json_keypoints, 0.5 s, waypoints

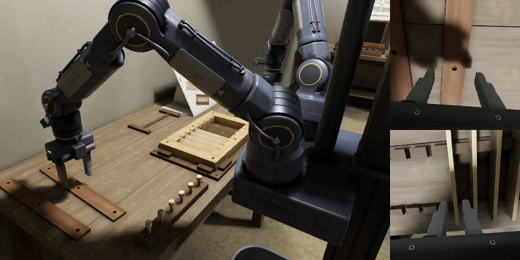R 296 -476 897, 0 0 -100, 0 -100 0, 21. L 519 402 866, 0 0 -100, -6 -100 0, 60. Base. Camera -97 773 1338, 48 -76 -44, -84 -55 2
{"right": {"points": [296.0, -476.3, 1017.2, 295.9, -455.4, 897.3, 295.8, -496.2, 897.1]}, "left": {"points": [519.1, 401.7, 986.1, 516.8, 362.0, 866.0, 521.8, 441.6, 866.1]}, "base": [0.0, 0.0, 0.000]}

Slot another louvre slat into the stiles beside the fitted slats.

{"right": {"points": [294.4, -474.6, 975.9, 294.9, -454.6, 855.9, 294.8, -495.3, 856.0]}, "left": {"points": [519.1, 401.7, 986.1, 516.9, 361.9, 866.1, 521.8, 441.5, 866.1]}, "base": [0.0, 0.1, 0.000]}
